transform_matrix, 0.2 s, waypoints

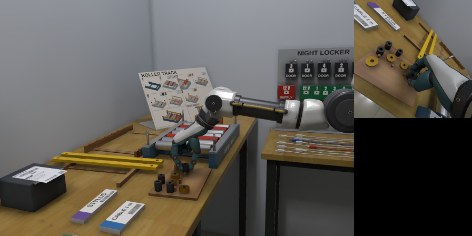R 603 -170 35, 0 0 -100, 99 17 0, 11, tips 15 34 124, 24 61 125, 6 59 124, -10 40 60, -21 39 54. Base. Camera 293 636 380, 37 -90 -22, -93 -37 -4
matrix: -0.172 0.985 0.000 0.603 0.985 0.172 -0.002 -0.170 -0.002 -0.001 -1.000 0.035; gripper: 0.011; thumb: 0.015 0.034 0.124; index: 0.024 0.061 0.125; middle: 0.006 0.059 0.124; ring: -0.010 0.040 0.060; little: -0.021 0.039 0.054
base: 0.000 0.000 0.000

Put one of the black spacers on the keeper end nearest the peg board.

matrix: -0.164 0.987 0.004 0.603 0.987 0.164 0.006 -0.169 0.005 0.005 -1.000 0.070; gripper: 0.000; thumb: 0.016 0.045 0.120; index: 0.023 0.053 0.123; middle: 0.006 0.054 0.122; ring: -0.010 0.041 0.057; little: -0.021 0.040 0.052
base: 0.000 0.000 -0.001
